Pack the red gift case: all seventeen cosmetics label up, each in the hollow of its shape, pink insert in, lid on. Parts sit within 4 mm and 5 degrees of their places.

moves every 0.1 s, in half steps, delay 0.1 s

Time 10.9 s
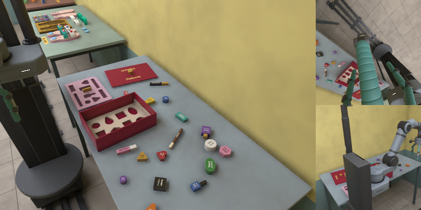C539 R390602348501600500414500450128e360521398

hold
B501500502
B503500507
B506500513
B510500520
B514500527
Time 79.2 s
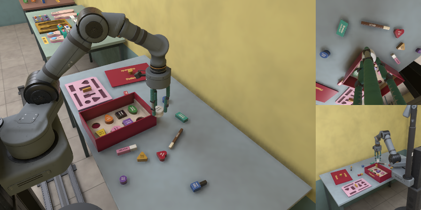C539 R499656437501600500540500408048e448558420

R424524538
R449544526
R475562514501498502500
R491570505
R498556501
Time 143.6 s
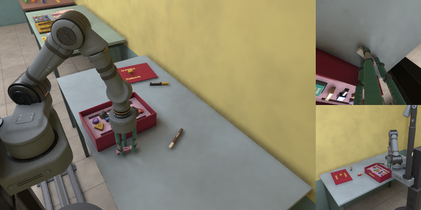C539 R469681399500600500537500407043e441556400

hold
hold
hold
hold
R499494498500500500494
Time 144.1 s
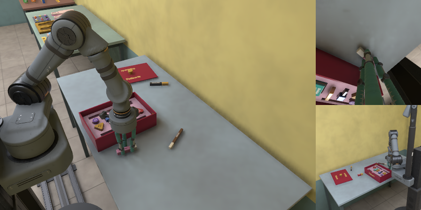C539 R469681399500600500537500407031e441556400

R499482498
R498462501
R497436505500498500500
R489420512500496500500
R477414522501494502500
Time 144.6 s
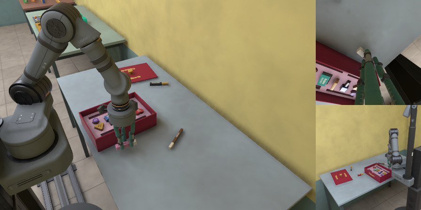C539 R469671399501600500538500407031e435551400

R462428534501490502500
R451452546501482502500
R443480553500478500500
R440502556500478500500
R449518547500482500500
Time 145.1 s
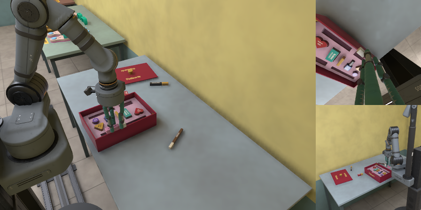C539 R457657410501600500550499414031e417542405

R468532531
R484536515502496501500
R495530506
R500520500
R500510500
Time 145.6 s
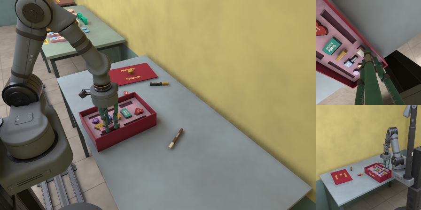C539 R451665416501600500556500417031e416543408

hold
hold
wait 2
R500502500
R501506498e499508496
R501508498
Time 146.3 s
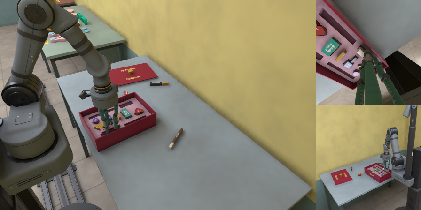C539 R451666416501600501556500417031e417544408

R499510498
R500510500
R500512500
R500510500
R500510500
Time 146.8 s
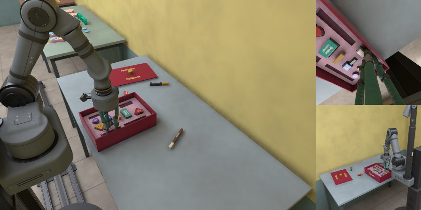C539 R451669416501600501556500417031e419546408

R500508500
hold
hold
R500500500500500500510
R500500500500500500507
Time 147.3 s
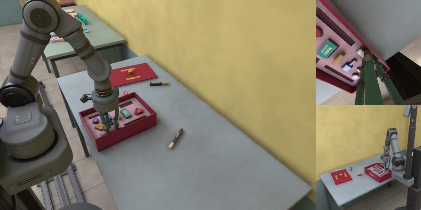C539 R451670416500600500556500417031e420547408

hold
hold
R500494500
R500482500
R500472500
